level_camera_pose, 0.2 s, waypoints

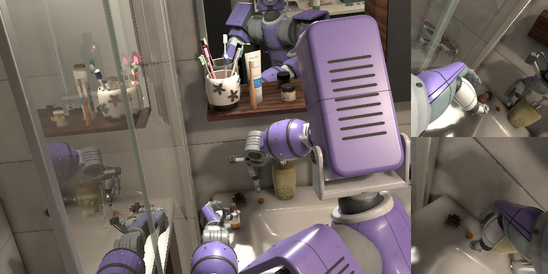R 69 851 1410, 7 100 1, -4 0 100, 51, tips 15 14 124, 21 79 126, 4 80 126, -12 80 122. L -32 839 1256, 59 31 75, 77 4 -63, 54, tips 15 -12 124, 21 -81 126, 4 -82 126, -12 -82 122. Camera 938, -5 42 90, 99 12 0
R517713603507600501496500600051t500500500i500500500m500500500r500500500 L492710564559531575577504437054t500500500i500500500m500500500r500500500

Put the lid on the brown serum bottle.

R518719602508600500496501600051t500499500i500501500m500501500 L492715564559531574577503437054t500501500
